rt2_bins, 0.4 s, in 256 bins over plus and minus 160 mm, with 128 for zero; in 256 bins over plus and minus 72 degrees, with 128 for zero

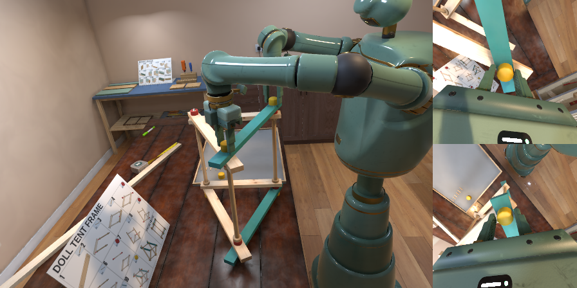R 392 39 443, 0 0 -100, -86 51 0, 39. L 536 357 442, 0 0 -100, -65 76 0, 39. Base. Camera 430 1043 825, 17 -86 -48, -99 -12 -12

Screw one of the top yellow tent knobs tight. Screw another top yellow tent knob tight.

0 128 128 129 128 128 213 164 128 128 129 128 128 213 164 128 128 128
